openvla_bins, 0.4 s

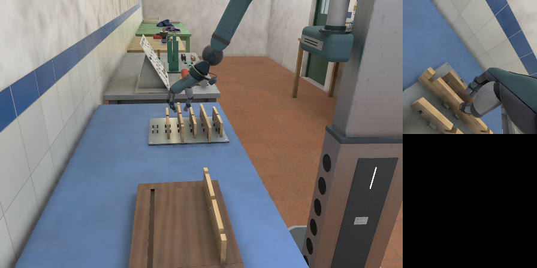R -80 -99 1219, -4 83 55, -99 3 -12, 23, tips 15 28 124, 21 66 126, 4 66 125. Base. Camera 507, 2 -91 -41

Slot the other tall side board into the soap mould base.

128 154 138 128 128 128 61 128 128 128 128 128 128 128 128 128 128 128 128
